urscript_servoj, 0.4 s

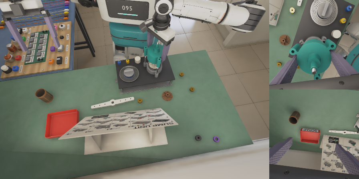R joints 151 75 -112 117 -72 90 -154, 418 -320 1124, 46 14 -88, -30 95 0, 128. L joints 113 49 -81 134 -61 97 49, 277 166 1006, 0 0 -100, -64 -77 0, 87. Torso joints 304. Base. Camera 769 166 1572, -43 -11 -90, -18 98 -3
servoj([2.6334, 1.3111, -1.9498, 2.0365, -1.2524, 1.5790, -2.6953]) # right
rq_move(0) # right
servoj([1.9708, 0.8553, -1.4221, 2.3427, -1.0678, 1.6962, 0.8465]) # left
rq_move(83) # left
set_torso([0.304])
set_base([0.000, 0.000, 0.0000])

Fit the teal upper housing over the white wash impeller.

servoj([1.9498, 0.8608, -1.4354, 2.3610, -1.0969, 1.6806, 0.8535]) # left
rq_move(106) # left
set_base([0.000, 0.000, -0.0004])
